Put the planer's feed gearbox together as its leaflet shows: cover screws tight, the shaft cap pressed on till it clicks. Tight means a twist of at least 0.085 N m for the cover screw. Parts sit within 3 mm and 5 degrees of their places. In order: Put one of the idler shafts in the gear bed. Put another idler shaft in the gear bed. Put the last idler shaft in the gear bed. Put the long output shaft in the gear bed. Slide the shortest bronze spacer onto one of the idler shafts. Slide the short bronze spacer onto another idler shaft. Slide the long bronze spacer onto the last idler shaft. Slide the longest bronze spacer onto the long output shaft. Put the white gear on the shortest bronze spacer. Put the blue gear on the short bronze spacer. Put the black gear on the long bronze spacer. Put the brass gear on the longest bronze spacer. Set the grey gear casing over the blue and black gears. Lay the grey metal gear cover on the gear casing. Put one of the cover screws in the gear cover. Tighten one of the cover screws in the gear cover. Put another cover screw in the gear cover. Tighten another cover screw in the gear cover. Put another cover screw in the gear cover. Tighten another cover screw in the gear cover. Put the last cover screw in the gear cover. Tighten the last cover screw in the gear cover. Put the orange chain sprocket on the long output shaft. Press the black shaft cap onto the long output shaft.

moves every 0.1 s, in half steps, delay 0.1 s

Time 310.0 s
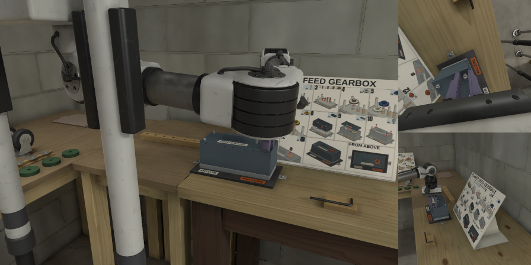C518 R549578448500600500450500413017e525528360

R500500500502390499500
R500500500502390499500e499498498
R500500500500390497500
R500500500500390497500
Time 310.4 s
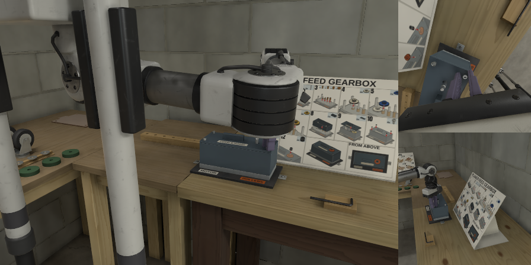C518 R549578448500600501530501404017e525527360

R500500500500390500500e501498502
R500500500500398500483
R500500500500432500500
R500500500500470500500
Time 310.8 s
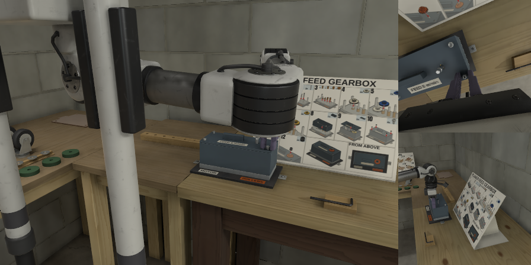C518 R549578448500600500587500451017e525527360

R500500500500492500500
hold
hold
R502500499
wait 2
R502500499500546500500e500492500
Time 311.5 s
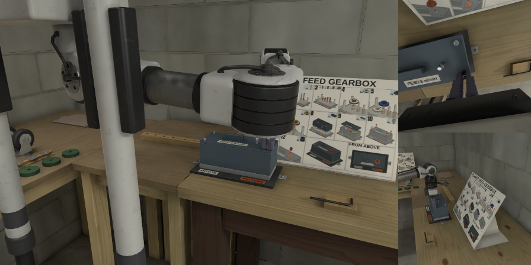C518 R548578448499600500591501458008e525527360

R502500499500592500500
R502500499500610500500
R502500499498610501500e500502500
R502500499498610501500
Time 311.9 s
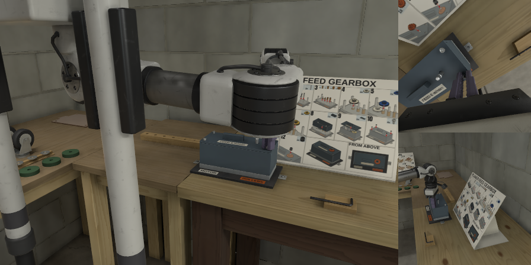C518 R548578448500600501556501417008e525527360

R500500500498610501500e501498502
R500500500498610501500
R501500502500610500500e501496502
R501500502500610500500
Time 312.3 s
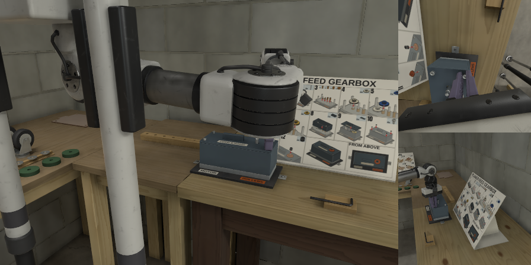C518 R549578447500600500478500402008e525527360

R501500502500608500500
R501500502500608500500e500500500
R501500502500610500500
R502500503501610502500e500500500
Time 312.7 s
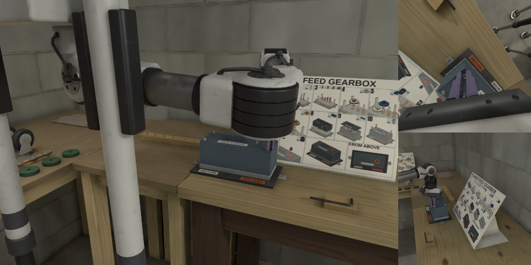C518 R548578447500600500414500449008e525527360

R502500503501610502500
R502500503500610500500
R502500503500610500500e500502500
R503500505500610500500
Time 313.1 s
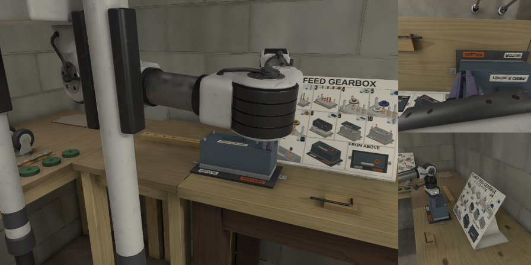C518 R548578447499600500404499529008e525528360

R505500504500610500500e501500502
R505500504500610500500
R505500504502610499500e499504498
R504500502500610497500
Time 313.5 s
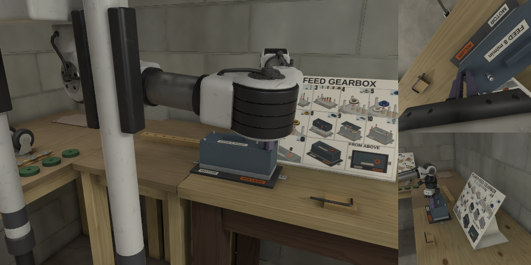C518 R548578447499600500456500590008e525528361

R506500501500610497500e499500498
R506500501500610500500
R506500501500610500500e500502500
R506500501500610500500
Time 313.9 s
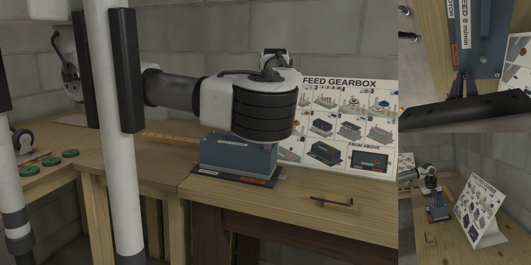C518 R548578447499600500535500594008e525529361

R506500501499612498500e500502500
R504500499499612498500
R504500499499602498514e500500500
R504500499500568500508
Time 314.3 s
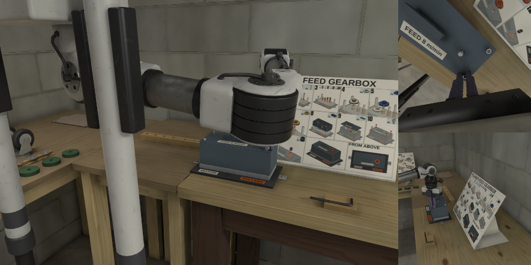C518 R548578448499600500593501537008e525530361

R504500499500524500500
R500500500500464500500
R498500501500414497500e501490502
R500500500500392497500
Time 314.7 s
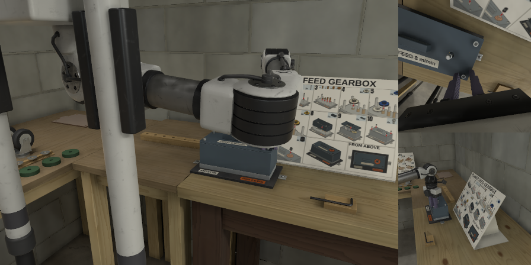C518 R549578447499600500598501519020e525531361

R499500498502390499500
R500500500500390500500e499496496
R500500500500390500500
R500500500500390500500e501494502
